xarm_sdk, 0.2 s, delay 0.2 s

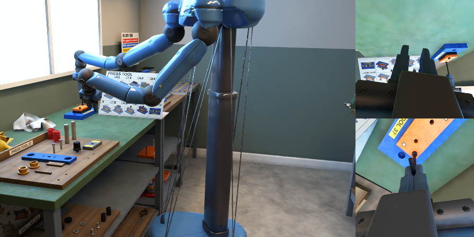R 557 -646 995, 0 0 -100, 94 34 0, 5. L 526 -163 991, -15 -59 -79, 84 -50 21, 22. Base. Camera 655 1598 1376, -31 -92 -24, -95 31 2
right.set_servo_cartesian([556.6, -646.4, 995.3, 180.0, 0.1, 110.1])
right.set_gripper_position(47)
left.set_servo_cartesian([526.3, -163.4, 991.3, 165.2, 34.8, 50.5])
left.set_gripper_position(196)
base.move(0.0, 0.0, 0.0)

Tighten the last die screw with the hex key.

right.set_servo_cartesian([555.6, -646.5, 995.8, 179.9, 0.3, 70.9])
right.set_gripper_position(0)
left.set_servo_cartesian([526.2, -163.3, 991.3, 165.2, 34.7, 50.5])
